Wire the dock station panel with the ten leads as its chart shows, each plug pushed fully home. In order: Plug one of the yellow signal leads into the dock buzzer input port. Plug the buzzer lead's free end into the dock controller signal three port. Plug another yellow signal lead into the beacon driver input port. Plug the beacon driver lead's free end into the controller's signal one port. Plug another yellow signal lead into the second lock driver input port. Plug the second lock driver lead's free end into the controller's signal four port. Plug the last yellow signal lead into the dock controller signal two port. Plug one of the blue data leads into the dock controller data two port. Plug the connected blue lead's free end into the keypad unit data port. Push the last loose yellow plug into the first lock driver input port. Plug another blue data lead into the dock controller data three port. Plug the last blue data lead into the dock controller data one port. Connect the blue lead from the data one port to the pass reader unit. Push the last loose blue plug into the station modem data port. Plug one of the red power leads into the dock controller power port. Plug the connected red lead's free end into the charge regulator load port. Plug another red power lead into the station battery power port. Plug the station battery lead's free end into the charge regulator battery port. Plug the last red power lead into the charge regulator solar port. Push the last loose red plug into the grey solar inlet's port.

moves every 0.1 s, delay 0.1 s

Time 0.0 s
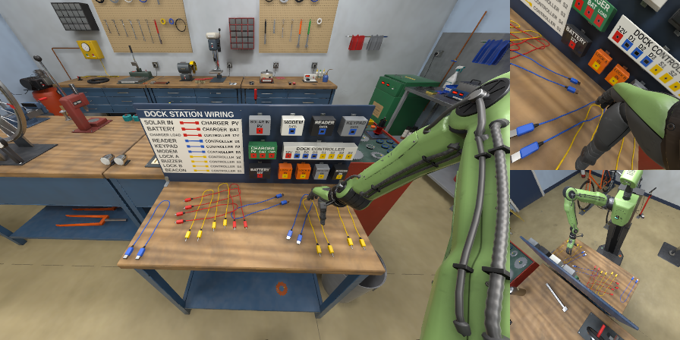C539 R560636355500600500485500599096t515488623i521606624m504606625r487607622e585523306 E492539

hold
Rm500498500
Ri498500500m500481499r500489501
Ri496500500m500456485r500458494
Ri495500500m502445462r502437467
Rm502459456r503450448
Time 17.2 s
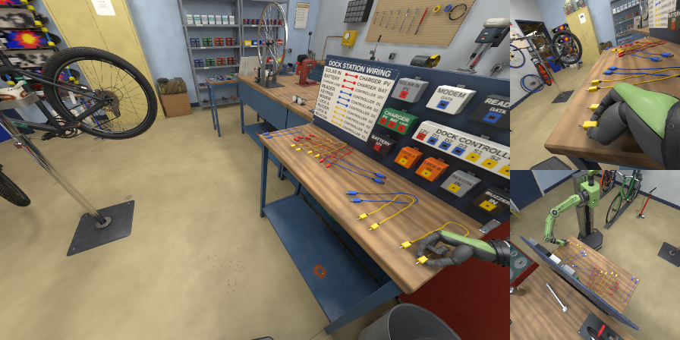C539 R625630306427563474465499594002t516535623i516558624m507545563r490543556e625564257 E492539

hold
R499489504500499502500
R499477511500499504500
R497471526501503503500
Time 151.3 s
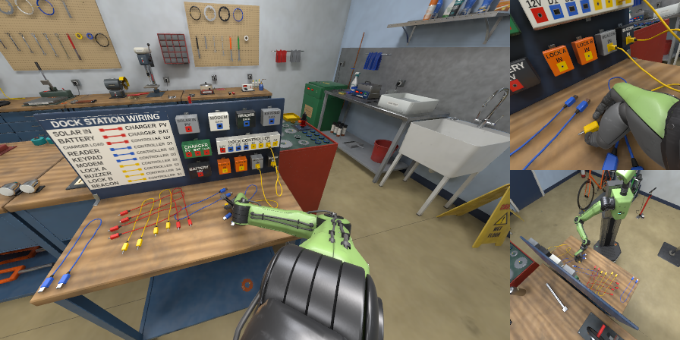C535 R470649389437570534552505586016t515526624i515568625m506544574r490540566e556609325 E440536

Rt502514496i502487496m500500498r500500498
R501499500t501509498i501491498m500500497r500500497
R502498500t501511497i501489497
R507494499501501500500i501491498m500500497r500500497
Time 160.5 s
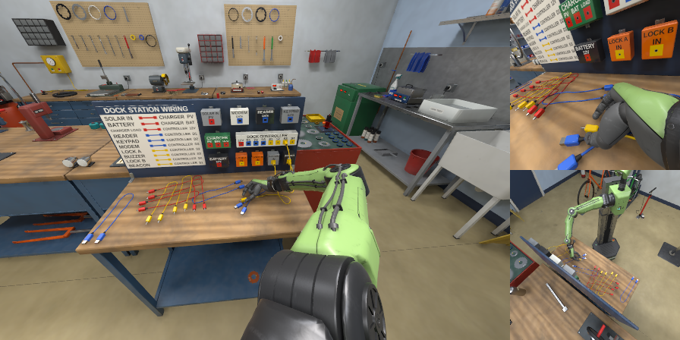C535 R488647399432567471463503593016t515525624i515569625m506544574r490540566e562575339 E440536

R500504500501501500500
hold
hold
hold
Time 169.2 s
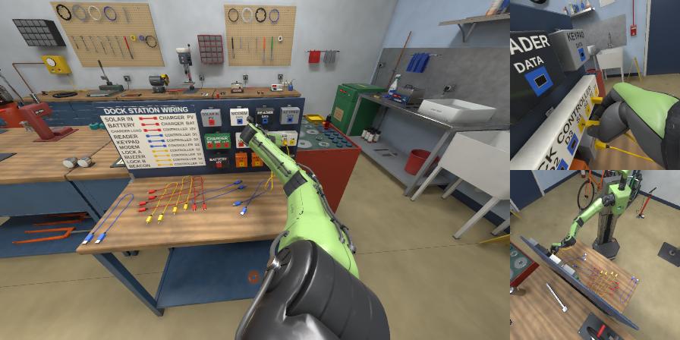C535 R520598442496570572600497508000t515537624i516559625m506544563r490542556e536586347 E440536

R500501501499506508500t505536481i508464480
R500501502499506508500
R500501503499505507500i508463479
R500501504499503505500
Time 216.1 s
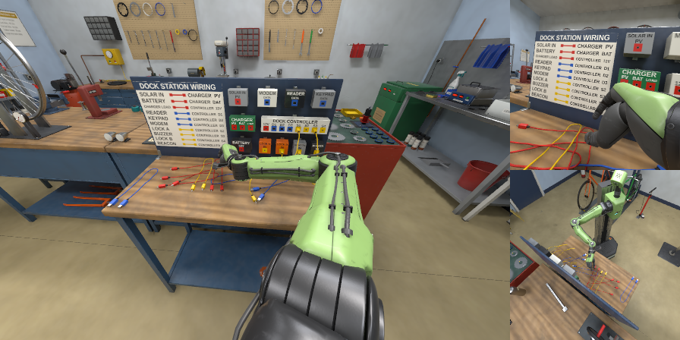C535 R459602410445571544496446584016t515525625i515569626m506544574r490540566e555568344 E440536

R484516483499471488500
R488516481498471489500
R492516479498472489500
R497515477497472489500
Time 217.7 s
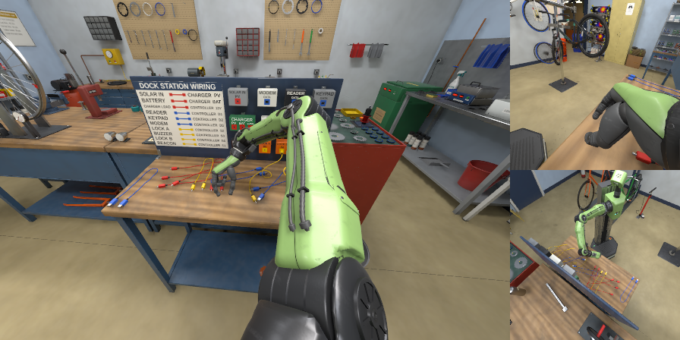C535 R473609367509587451404495473016t515525625i515569626m506544574r490540566e528536349 E440536

R514482491492487494500
R507490495495493497500
R503496498
R501499499
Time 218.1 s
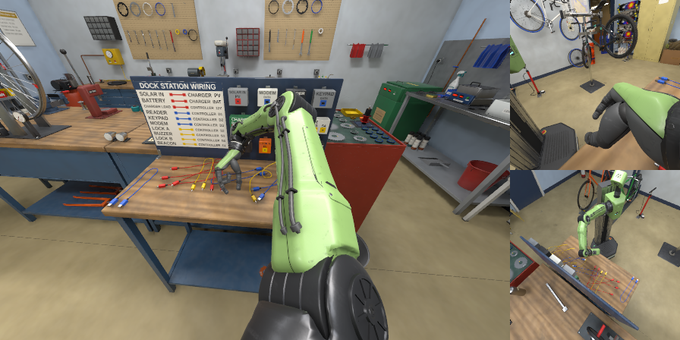C535 R480601363527579444411498454016t515525625i515569626m506544574r490540566e521534350 E440536

hold
hold
hold
R500502500
R500508500e500508500
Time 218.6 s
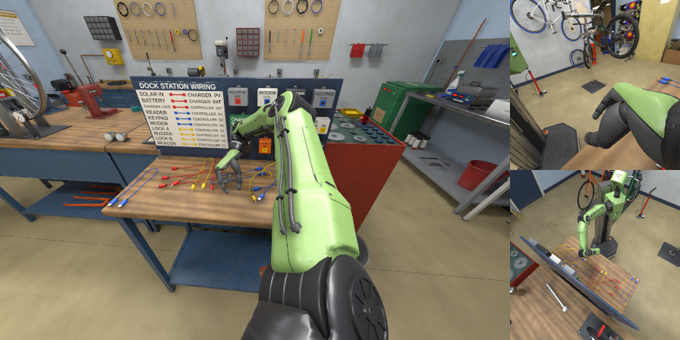C535 R480601363527578444412498453016t515525625i515569626m506544574r490540566e521534350 E440536

R499517500e500517500
R499523500e500522500
R499525500e500523500
R500526500e500523500
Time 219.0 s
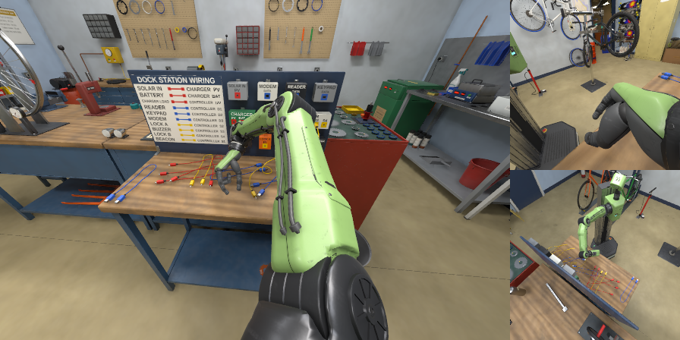C535 R480601362527578444411498454016t515525625i515569626m506544574r490540566e521532350 E440536

R500523500e500522500
R500516500e500520500
R499508500e500511500
hold
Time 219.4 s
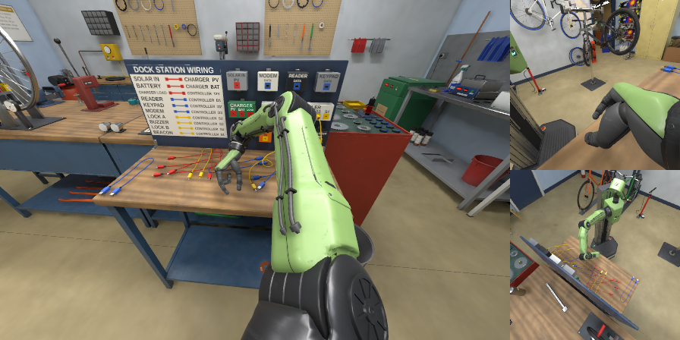C535 R481601362527578444411498454016t515525625i515569626m506544574r490540566e521533349 E440536

hold
hold
hold
hold
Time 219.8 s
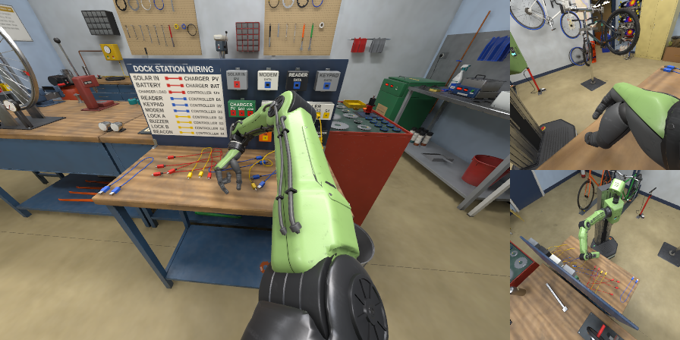C535 R480601362527578444411498454016t515525625i515569626m506544574r490540566e521534350 E440536

B506500493
B519500479
R500500501 B534499463
B545498450
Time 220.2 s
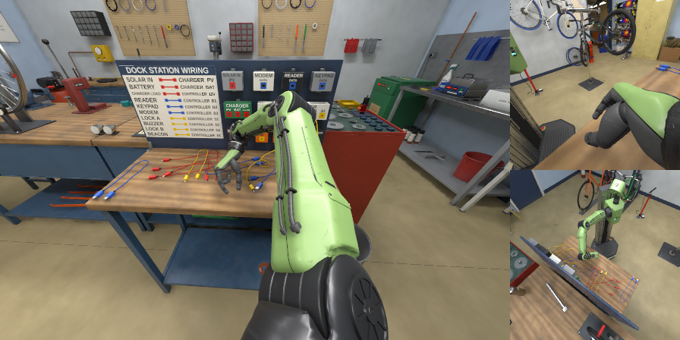C535 R480600363527578444412498453016t515525625i515569626m506544574r490540566e520534350 E440536

R499502502 B553497442
B556497439
B555497440
B549498446
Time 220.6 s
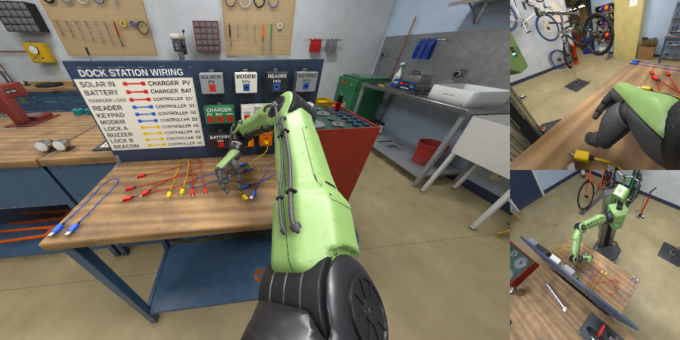C535 R481601363527578444411498454016t515525625i515569626m506544574r490540566e521534348 E440536

B539498457
B525499471
B511500489
R500498498
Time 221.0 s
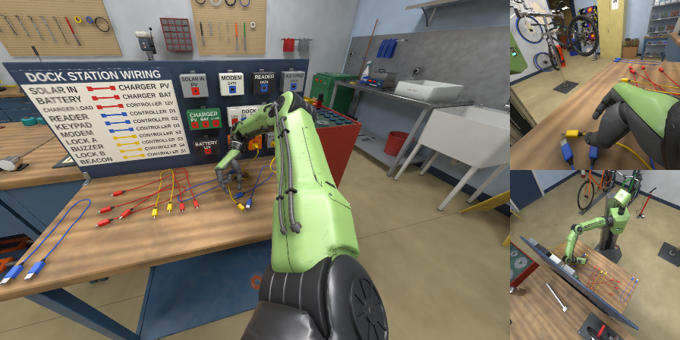C536 R481601362527578444411498454016t515525625i515569626m506544574r490540566e522534349 E440536

hold
hold
R500500500
R500500500
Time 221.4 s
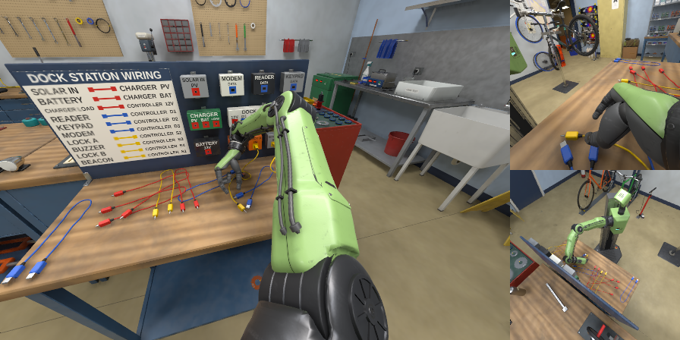C535 R480601363527578444411498454016t515525625i515569626m506544574r490540566e521534350 E440536

hold
hold
hold
R504503492496495498500
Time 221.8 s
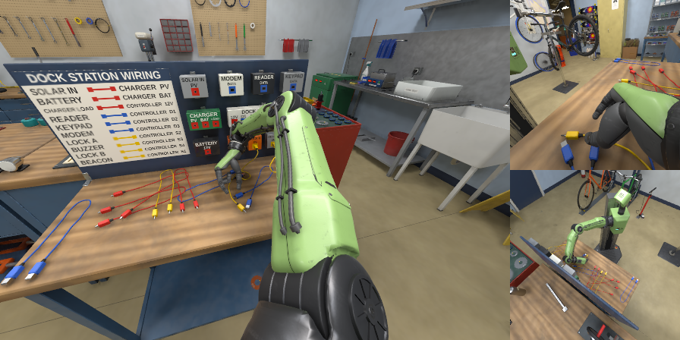C535 R480601363527578444411498454016t515525625i515569626m506544574r490540566e521534350 E440536

R508507484493490496500
R510511480491488495500
R510515480491489495500
R508516485494491496500
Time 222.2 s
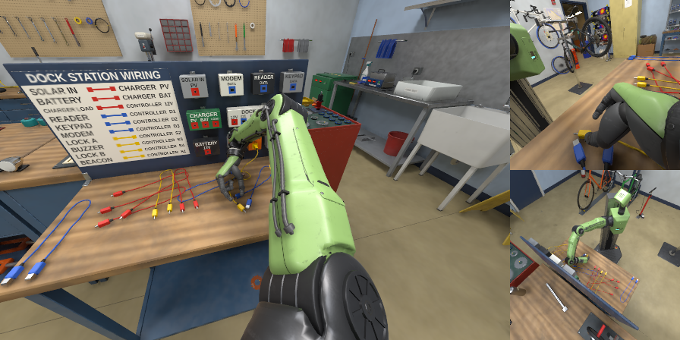C535 R484604356540570441419497442016t515525625i515569626m506544574r490540566e517535350 E440536

R505516490497494497500
R502513495
R500509499501499499500
R501505501501500500500
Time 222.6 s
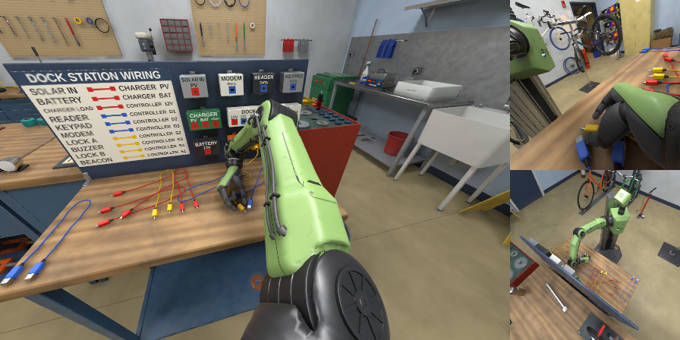C535 R487610352547566441423498436016t515525625i515569626m506544574r490540566e512538351 E440536

R502502502
hold
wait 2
Rt500505500i500494500
hold
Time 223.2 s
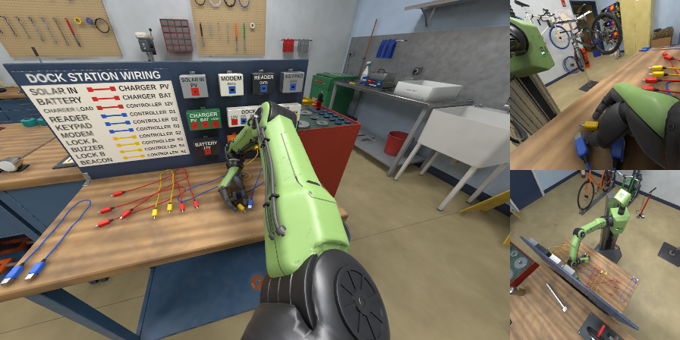C535 R487611353547566442423498436016t515525624i515569626m506544574r490540566e512539351 E440536

Rt499505500i500494500
Rt499505500i500494500
Rt499505500i500494500
Rt499505500i500494500
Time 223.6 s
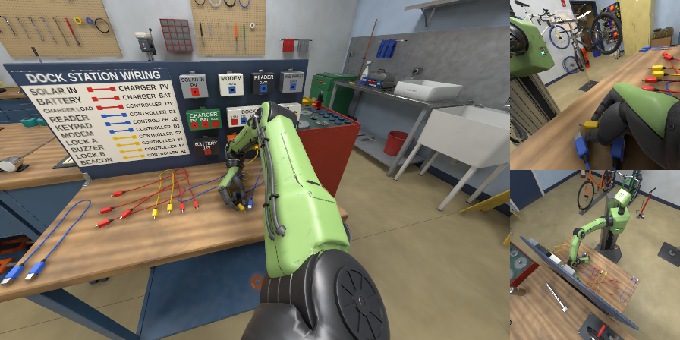C535 R487611353547566442423498436007t516531625i515562626m506544574r490540566e512539351 E440536

Ri500497500
Rt500511496i502489496m500500499r500500499
Rt501520492i504479491m500500497r500500497
Rt501517494i503483493
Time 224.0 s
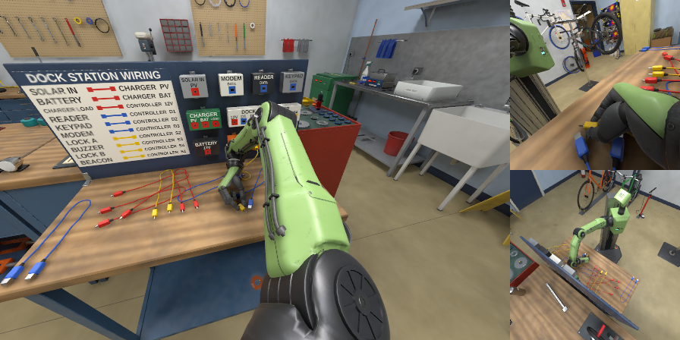C535 R487611353547566442423498436003t516533625i516558626m506544574r490540566e512539351 E440536

Rt501513496i502488495m500500497r500500497
Rm500500497r500500497
Rm500500497
Rm500500497r500500497
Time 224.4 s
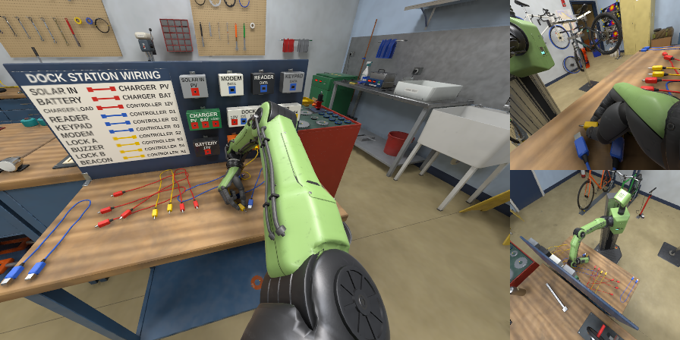C535 R487611353547566442423498436002t516534624i516558625m507544570r490540562e512539351 E440536

hold
Rt502518493i503482493m500500497r500501497
Rt502520493i503480492m500500497
Rt503520492i503479491m500500497r500501498
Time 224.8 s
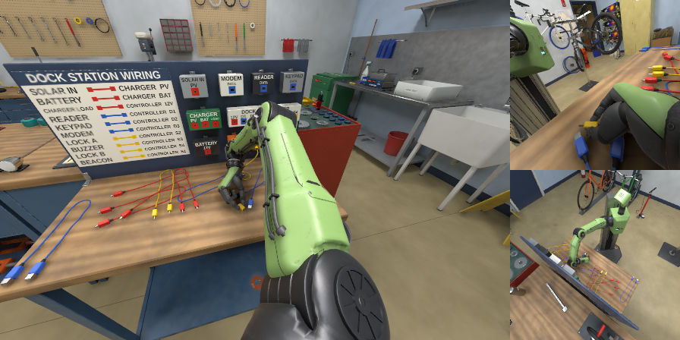C535 R487611353547566442423498436001t516535624i517558625m507544566r490541558e512539351 E440536

Rm500501498r500501499
Rm500501498r500501499
Rr500501499
hold
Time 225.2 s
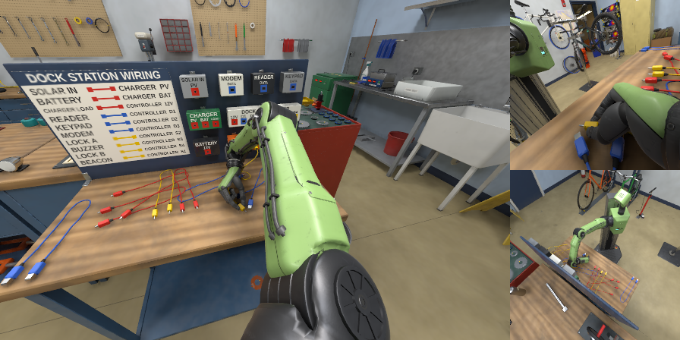C535 R487611353547566442423498436002t516535624i516558625m507545563r490542556e512539351 E440536

R499493500500501500500
R497481500499503500500
R491473497499509501500
R483472494501518502500
